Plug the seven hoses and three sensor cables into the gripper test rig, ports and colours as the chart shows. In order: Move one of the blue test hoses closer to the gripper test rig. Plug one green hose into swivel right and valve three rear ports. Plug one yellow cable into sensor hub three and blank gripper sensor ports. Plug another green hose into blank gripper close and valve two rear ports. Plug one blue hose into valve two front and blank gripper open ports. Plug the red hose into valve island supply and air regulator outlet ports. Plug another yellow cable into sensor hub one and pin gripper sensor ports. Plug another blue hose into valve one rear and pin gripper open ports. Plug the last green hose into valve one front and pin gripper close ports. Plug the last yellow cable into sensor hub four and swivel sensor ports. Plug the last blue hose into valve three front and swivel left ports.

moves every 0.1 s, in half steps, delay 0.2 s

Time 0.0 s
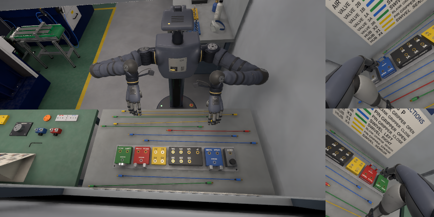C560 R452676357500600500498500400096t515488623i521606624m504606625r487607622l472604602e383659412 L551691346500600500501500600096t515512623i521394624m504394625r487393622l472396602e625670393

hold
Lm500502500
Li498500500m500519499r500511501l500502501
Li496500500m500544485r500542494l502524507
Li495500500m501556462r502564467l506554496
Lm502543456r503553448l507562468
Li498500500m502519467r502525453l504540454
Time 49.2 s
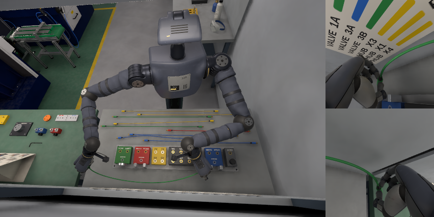C560 R370719279474597504447489416002t518535606i519558608m506545563r490542556l478542551e373672375 L538719273531595499462513592002t518466606i518442608m507455562r490457556l478458550e589677325

R516464522478510471500 L474466523483488531500i504515490
R516470524479510473500 L471474526485488532500t501488494i502511493
R519478526481510473500 L471480528485488532500t501492496i502508495
R519482526480510471500 L472482526483488531500
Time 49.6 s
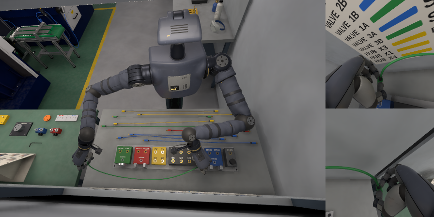C560 R375709283496599489439489422002t518535606i519558608m506545563r490542556l478542551e375677385 L531709277509599488450515586002t518466606i518442608m507455562r490457556l478458550e591679327

R519484526478510471500 L471484526483488531500
R521484525479510473500 L469484529484488530500e495524510
R521484525479508473500 L471484528484488530500e495524510
R521484525480508471500 L471484526483488533500e492528513
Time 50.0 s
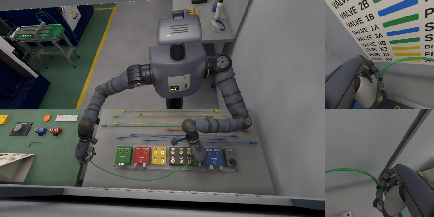C560 R380705288516595473431491428002t518535606i519558608m506545563r490542556l478542551e381690393 L523705283486596475439512579002t518466606i519442608m507455562r490457556l478458550e591685330

R521486525480510471500 L469486527483488533500e488530514
R523492526478508471500 L466492525484490530500e486530515
R531516536479506473500 L462516518484492528500e485538519
R537544545483502478500 L456544508485496524500e487542525
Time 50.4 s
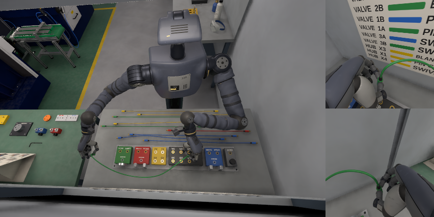C560 R385702292531586458425495434002t518535606i519558608m506545563r490542556l478542551e389700400 L517702288469588463431506572002t518466606i519442608m507455562r490457556l478458550e589691332

R537570545488498487500 L459570496490500516500e492538528
R532586542494496495500 L466586492494504506500t500491495i501509494e496532527
R528592535497494499500 L476588497496506501500t501489494i502511493e499528523
R522588529497494499500t502517490i504481486r500501500 L480582504497506499500t501487493i502513492e501526523
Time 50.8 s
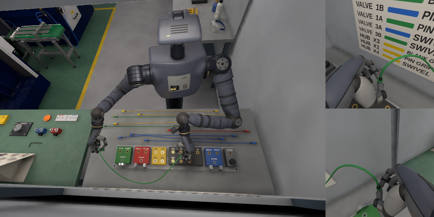C560 R392710301543573447424498436002t518535606i519558608m506545563r490542556l478542551e406711414 L507710289456577453428501569002t518466606i519442608m507455562r490457556l478458550e586699337

R517586526498494501500 L485576513497506499500t501485492i502514491e502524525
R514580523498496501500 L490568520t502483490i500516489e502522525
R509548514498498501500 L494542514500504500500t502484491i500515490
L497514505t502488494i501511493
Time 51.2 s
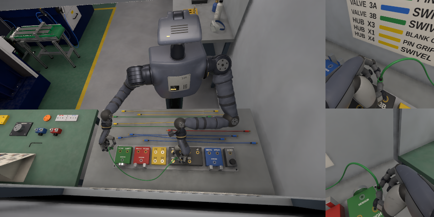C560 R398730308545572448426497432002t518535606i518558608m506545563r490543556l478542551e418713425 L502728290454575453431503572002t518465606i521443608m507455562r490457556l478458550e585705343

R500502500 Lt502492496i501508495
hold
hold
hold
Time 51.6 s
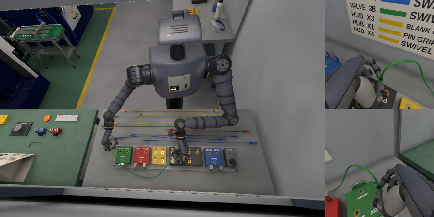C560 R399736309546572448427497432002t518535606i518558608m506545563r490543556l478542551e421713427 L501734292453575454432503574001t518465606i521443608m507455562r490457556l478458550e586707345

hold
hold
hold
hold
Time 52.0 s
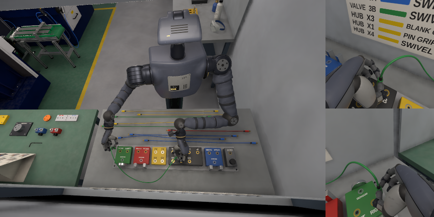C560 R399736310546572448427497432002t518535606i518558608m506545563r490543556l478542551e421713427 L501734292453575454432503574002t518466606i520443608m507455562r490457556l478458550e586706345

hold
hold
R519516494 L481516493500498500500
R536532488 L465532488
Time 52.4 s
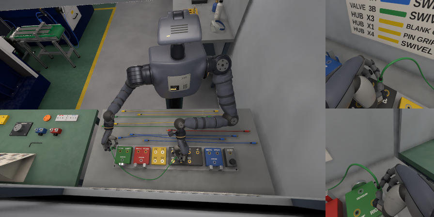C560 R399736309546572448427497432002t518535606i518558608m506545563r490543556l478542551e421713427 L501734292453575454432503574002t518466606i520443608m507455562r490457556l478458550e586706345

R529534491 L472534492
R513526496 L489526497t502490495i501510493
R506516500 L496516501t502491496i501509494
R503510501 L500510500t502492497i500508495
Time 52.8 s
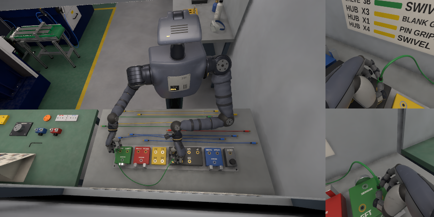C560 R404742308546572448427497432002t518535606i518558608m506545563r490543556l478542551e426715426 L496740290454576453432503573002t518466606i520443608m507455562r490457556l478458550e580709345

R500510500 L502508499
R497508499 L502508499t501492496
R498508501 L500508500e501498497
R498508501 L501512502t501489495i502509495e501498497
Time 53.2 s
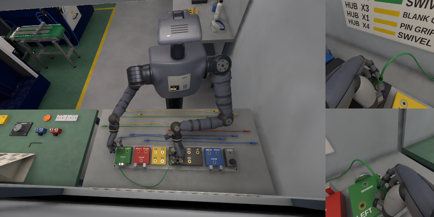C560 R404744308546572448427496432002t518535606i518558608m506545563r490543556l478542551e426716426 L496742290454575453432503573002t519466606i519443608m507455562r490457556l478458550e580710346

R500508500 Lt500487494i502511493
R500506500502500499500 Lt500486493i502513492
R500506500 Lt500484491i502515490
L500508500t501482490i504517489
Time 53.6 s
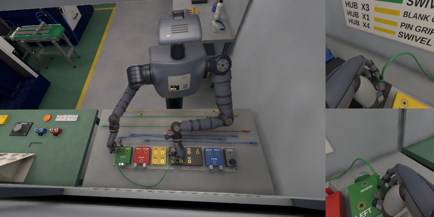C560 R404745308546572447427496432002t520535606i518558608m506545563r490543556l478542551e426716425 L496742290454575453432503573002t520466606i519442607m507455562r490457556l478458550e580709346

Lt500481489i502517488
hold
hold
hold
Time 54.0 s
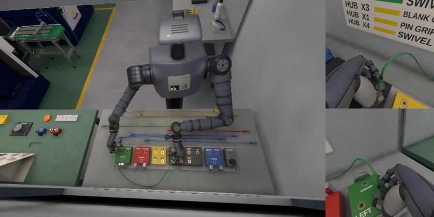C560 R404745308546572448427497432002t520535606i518558608m506545563r490543556l478542551e426716425 L496743290454575453432503573002t520466606i519442607m507455562r490457556l478458550e580709346

Rt499517491i504481486 L500500500
L502492499
L502490499
L503494501t500485492i502514491
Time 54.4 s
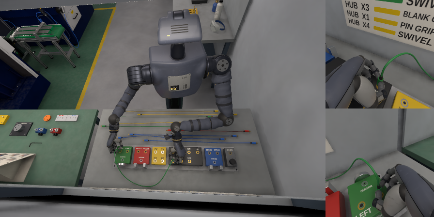C560 R404745308546572448427497432002t520535606i518558608m506545563r490543556l478542551e426716425 L496742290454575453432503573002t520465606i519442607m507455562r490457556l478458550e580709346

Lt499490495i501510494m500500499r500499499l500499500
L501500502t499492496i501508495
L501504502m500500501
L500510500m500500501
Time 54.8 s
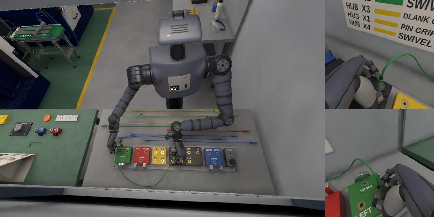C560 R404745308546572448427497432002t519535606i519558608m506545563r490543556l478542551e426716425 L497741290454575453432503573002t519466606i518442608m507455562r490456555l478458550e580709345

L500510500
L500508500r500501501l501501500
Lt500490495i502511494
Lt500488494i502512493
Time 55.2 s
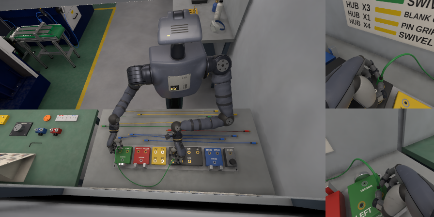C560 R404745308546572448427497432002t519535606i519558608m506545563r490543556l478542551e426716425 L497742290454575453432503573002t519465606i519442607m507455562r490456555l478457550e580709346

Lt500486493i502514492
L499506498t500484492i501515491
Lt501483491i501517489
Lt502482489i504518488
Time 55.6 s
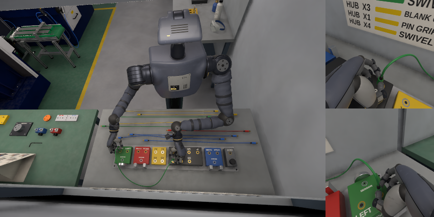C560 R404745308546572448427497432002t519535606i519558608m506545563r490543556l478542551e426716425 L497743290454575453432503573002t519465606i521442607m507455562r490457556l478458550e580710346

hold
hold
L500500500
L501494502
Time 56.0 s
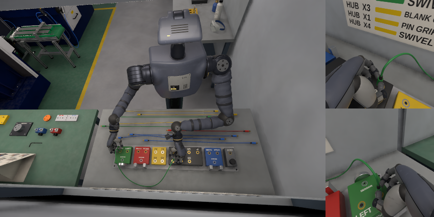C560 R404745308546572448427497432002t519535606i519558608m506545563r490543556l478542551e426716425 L497742290454575453432503573002t519465606i518442607m507455562r490457556l478458550e580709346

L498492501t500483490i504516489
L496494499t499488493i502512492r499499499
L493496498t499492496i502509495m500500499l500499500
L493500498
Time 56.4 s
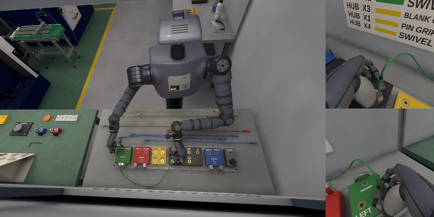C560 R404745308546572448427497432002t519535606i519558608m506545563r490543556l478542551e426716425 L497742291454575453432503573002t519465606i518442607m507455562r490457556l478458550e581709346

L496506499
L498510501m500500501
L500510500
L500510500e501498497
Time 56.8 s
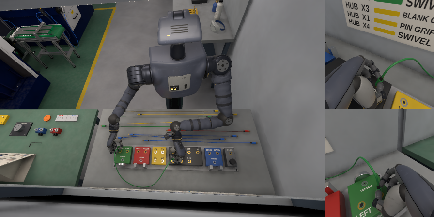C560 R404745308546572448427497432002t519535606i519558608m506545563r490543556l478542551e426716425 L496742291454575453432503573002t517466606i519443608m507455561r489456555l478457550e579710346

Lt502490495i502510494r500501500l500501501
Lt502488494i502512492
Lt502486493i502514491
Lt501484492i501515490
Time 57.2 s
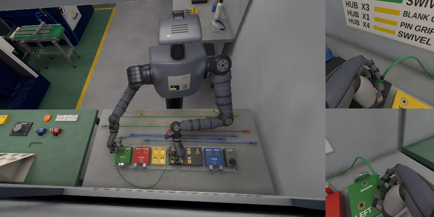C560 R404745308546572448427497432002t519535606i519558608m506545563r490543556l478542551e426716425 L496743291454575453432503573002t519466606i521443608m507455563r489457555l478458551e579709346

Lt502482490i503517489l501500500
Lt501481489i504517488
hold
hold
L500504500
